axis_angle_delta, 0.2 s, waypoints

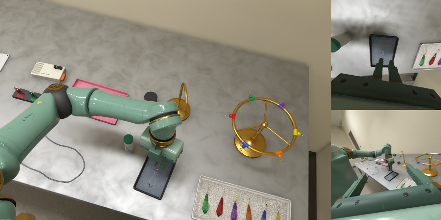R 468 -202 292, 1 100 -7, 100 -1 -7, 110. L 468 169 83, -11 -17 -98, 44 -89 10, 16. Camera 261 -53 897, 34 38 -86, 82 -57 7

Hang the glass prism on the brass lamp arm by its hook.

right position: 0.0 0.0 0.0
left position: 0.0 -0.5 -2.0; rotation: 0.04 0.91 0.40 7.4
